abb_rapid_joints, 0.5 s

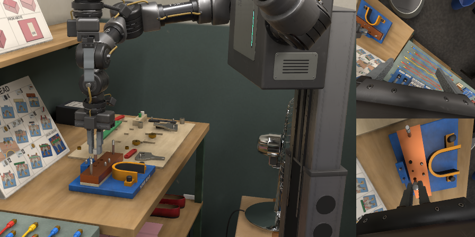R joints 83 6 -109 73 -69 -1 92, 554 -80 107, 0 0 -100, -91 41 0, 14. L joints 128 25 -128 88 -72 35 147, 572 273 421, 0 0 -100, 0 100 0, 110. Torso joints 866. Base. Camera 580 1498 665, -17 -95 -28, -99 16 3
T_ROB_R: MoveAbsJ [83.1,6.2,-108.7,72.9,-69.5,-1.0,91.7], vmax, fine, tool0;
T_ROB_R: g_MoveTo 14.2;
T_ROB_L: MoveAbsJ [128.3,25.0,-127.6,88.2,-72.0,34.8,147.2], vmax, fine, tool0;
T_ROB_L: g_MoveTo 110.0;
Set_torso [865.8];
Set_base [0.0,0.0,0.0];

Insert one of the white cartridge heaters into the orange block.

T_ROB_R: MoveAbsJ [82.1,6.0,-109.0,72.0,-68.6,-1.6,91.0], vmax, fine, tool0;
T_ROB_R: g_MoveTo 0.0;
T_ROB_L: MoveAbsJ [128.2,25.0,-127.6,88.1,-72.0,34.8,147.1], vmax, fine, tool0;
